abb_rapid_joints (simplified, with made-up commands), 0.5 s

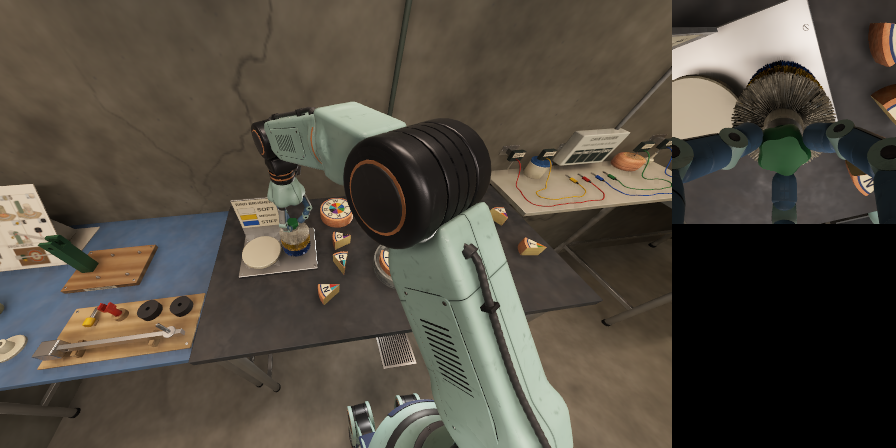R joints -27 31 73 -4 69 167, 512 257 159, 0 0 -100, -76 -65 0, 33, tips 0 -25 146, 20 11 146, -21 13 146. Torso joints 279. Base. Camera 51 198 628, 67 -10 -73, -15 -99 0
MoveAbsJ [-26.9,30.6,73.5,-3.6,69.0,167.5], v10, fine, tool0;
g_MoveTo 32.6;
Set_thumb [0.0,-24.6,146.0];
Set_index [20.4,11.4,146.1];
Set_middle [-21.5,12.7,146.0];
Set_torso [278.7];
Set_base [0.0,0.0,0.0];

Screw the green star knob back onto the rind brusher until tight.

MoveAbsJ [-26.9,30.6,73.3,-3.6,69.3,138.1], v10, fine, tool0;
g_MoveTo 40.1;
Set_thumb [0.0,-27.9,145.9];
Set_index [24.8,14.4,146.1];
Set_middle [-24.4,14.8,146.0];
Set_base [-0.1,-0.1,0.0];
